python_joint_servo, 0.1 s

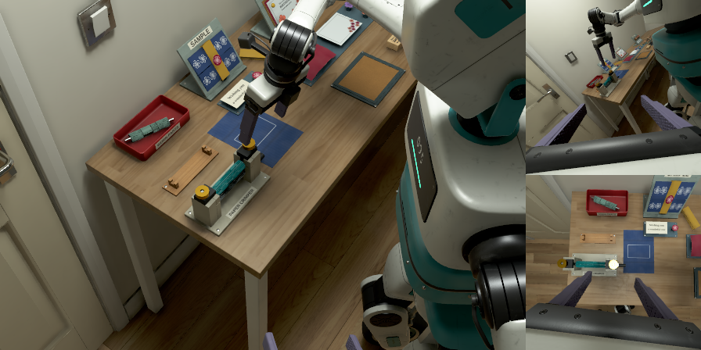R joints 89 55 -77 127 -96 104 112, 400 -243 1020, 19 -14 -97, -66 -75 -3, 100. L joints -18 44 40 123 121 -91 106, 317 251 1059, 23 -90 -37, -95 -12 -30, 128. Torso joints 389. Base. Camera 384 616 1956, 1 -61 -79, -100 -2 0
right.servo_j([1.561, 0.956, -1.345, 2.221, -1.679, 1.818, 1.952])
right.gripper.move(0.100)
left.servo_j([-0.316, 0.763, 0.698, 2.153, 2.106, -1.580, 1.844])
left.gripper.move(0.128)
torso.move(0.389)
base.move(0.000, 0.000, 0.000)

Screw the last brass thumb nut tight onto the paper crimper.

finish()
